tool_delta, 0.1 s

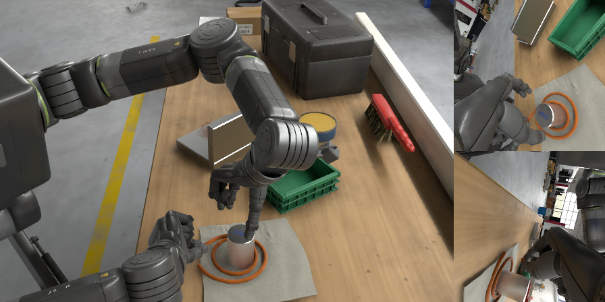R -51 624 586, 63 56 54, -65 0 76, 0, tips 15 39 125, 17 55 127, 6 45 63, -10 43 56, -22 41 51. L 17 583 615, -18 97 -18, 42 -9 -90, 77, tips 15 -1 124, 24 -93 126, 6 -93 125, -10 -40 66, -21 -39 60. Camera 1503, 0 58 81, 100 0 0

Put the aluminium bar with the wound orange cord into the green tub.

R500500500t501515495i502484494m500500500r500500500l500500500 L505500517500500500495t500498500i500501500m500502500r500500500l501500499
